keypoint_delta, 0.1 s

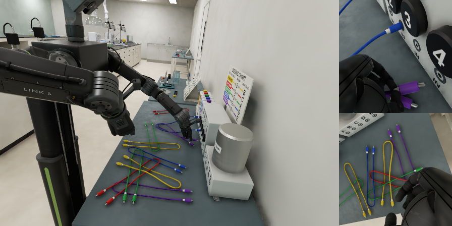R -114 265 508, -19 32 93, 41 88 -22, 11, tips 14 23 91, 15 56 92, 5 37 62, -8 34 55, -18 33 50. L 193 597 933, 38 88 -28, -7 -28 -96, 0, tips 14 -38 91, 15 -52 92, 5 -38 53, -8 -36 47, -18 -35 43. Base. Camera 628, 4 41 91, 100 -9 0

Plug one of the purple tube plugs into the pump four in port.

R500500500t500500500i500499500m500500500r499500500l500500501 L504498500t501494497i501506498m500500500r500500500l500500500 B500500500
